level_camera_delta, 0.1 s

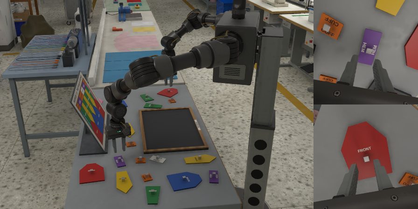R 63 891 2233, 0 100 0, 78 0 -62, 31. L -191 889 1421, 0 100 0, -94 0 -34, 30. Base. Camera 955, -1 42 91, 100 2 0

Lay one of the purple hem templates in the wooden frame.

R504514503499496501500 L501514492500503500500 B500500500
